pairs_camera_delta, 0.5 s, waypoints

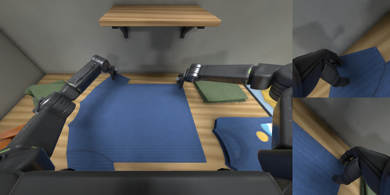R 231 -89 681, 0 62 79, 0 -79 62, 40, tips 12 13 104, 18 65 105, 3 66 105, -10 66 102, -23 68 92. L -240 -156 733, 0 62 79, 0 79 -62, 40, tips 12 -13 105, 18 -66 105, 3 -66 105, -10 -66 102, -23 -68 92. Base. Head 0 52. Camera 522, 0 -61 -79

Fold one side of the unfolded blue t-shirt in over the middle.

R: position x=+3 y=-9 z=+14 rotation rx=+0.4 ry=+0.0 rz=+0.1 grip=+1 thumb thumb_x=+0 thumb_y=+0 thumb_z=+0 index index_x=+0 index_y=+0 index_z=+0 middle middle_x=+0 middle_y=+0 middle_z=+0 ring ring_x=+0 ring_y=+0 ring_z=+0 little little_x=+0 little_y=+1 little_z=+0 | L: position x=+2 y=-10 z=+14 rotation rx=+0.6 ry=-0.1 rz=-0.1 grip=+1 thumb thumb_x=+0 thumb_y=+0 thumb_z=+0 index index_x=+0 index_y=+0 index_z=+0 middle middle_x=+0 middle_y=+0 middle_z=+0 ring ring_x=+0 ring_y=+0 ring_z=+0 little little_x=+0 little_y=-1 little_z=+0 | base forward=+0 left=+0 turn_left=+0.0
